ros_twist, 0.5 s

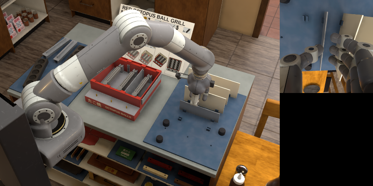R 667 -260 963, 15 5 -99, 94 29 16, 12, tips 0 -19 176, 30 17 178, 0 17 178, -30 17 178. Base. Camera -349 -769 2146, 53 45 -72, 63 -77 -1

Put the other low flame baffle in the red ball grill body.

twist: {linear: {x: 0.007, y: -0.033, z: -0.015}, angular: {x: 0.01, y: -0.01, z: -0.14}}
gripper: {position: 0.012}
thumb: {thumb_x: 0.000, thumb_y: 0.000, thumb_z: 0.000}
index: {index_x: 0.000, index_y: 0.000, index_z: 0.000}
middle: {middle_x: 0.000, middle_y: 0.000, middle_z: 0.000}
ring: {ring_x: 0.000, ring_y: 0.000, ring_z: 0.000}
cmd_vel: {linear: {x: 0.000, y: 0.000}, angular: {z: 0.000}}
